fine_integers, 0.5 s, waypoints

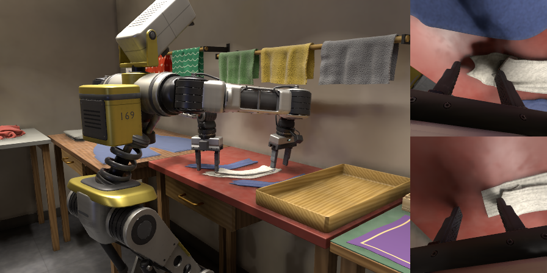R 534 -210 785, 3 17 -98, -98 20 0, 60. L 309 -34 784, 0 0 -100, 38 -93 0, 60. Base. Camera -580 -852 1130, 72 67 -18, 68 -73 -2
53448,-21025,78453,-18960,23284,1734,6024,30916,-3420,78446,30780,6064,-11,6026,0,0,0

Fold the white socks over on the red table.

54470,-21231,78452,-18940,23277,1688,6023,30618,-2622,78446,30794,6062,-22,6025,8,0,-3
